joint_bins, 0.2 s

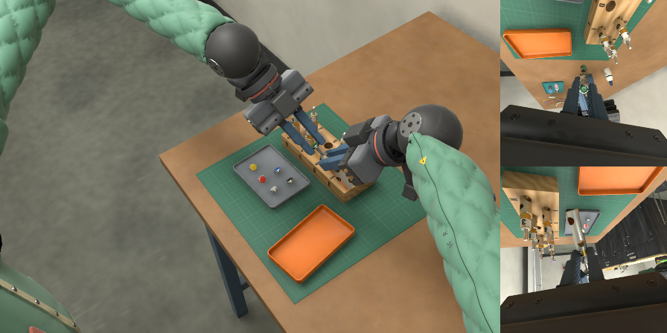R joints 96 35 -93 103 -43 63 -64, 684 62 147, -38 64 -67, -86 -52 0, 13. L joints 111 55 -103 128 90 -45 -10, 667 90 174, 35 -57 -74, 94 17 31, 15. Torso joints 500. Camera 365 -438 869, 21 60 -77, 89 -45 -11

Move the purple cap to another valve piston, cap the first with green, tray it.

128 128 128 128 128 128 128 0 127 128 129 128 128 127 42 22 128
